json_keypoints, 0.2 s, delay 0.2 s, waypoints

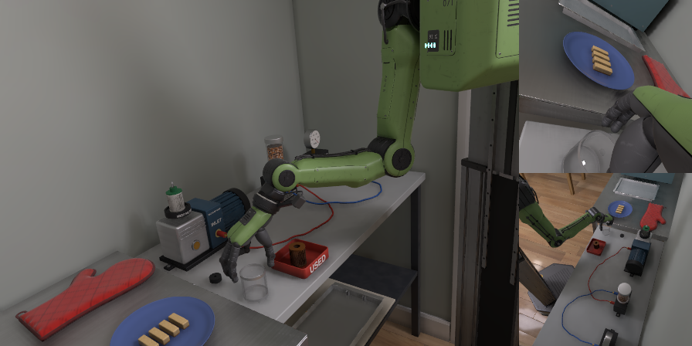R 529 -121 74, 0 0 -100, 100 10 0, 76, tips 14 1 124, 24 92 126, 7 92 126, -10 40 66. Base. Camera 696 637 560, -26 -91 -32, -94 31 -13
{"arm": {"points": [528.6, -121.3, 194.0, 480.9, -126.1, 73.9, 576.7, -116.8, 74.1], "thumb": [14.5, 0.9, 124.4], "index": [23.8, 92.3, 125.5], "middle": [6.5, 92.2, 125.5], "ring": [-10.0, 40.0, 66.3]}, "base": [0.0, 0.0, 0.000]}

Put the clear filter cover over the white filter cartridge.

{"arm": {"points": [528.5, -121.2, 177.5, 481.1, -125.6, 57.3, 576.7, -116.3, 57.6], "thumb": [14.5, 1.0, 124.4], "index": [23.8, 92.5, 125.5], "middle": [6.5, 92.0, 125.5], "ring": [-10.0, 40.0, 65.9]}, "base": [0.2, 0.0, 0.000]}
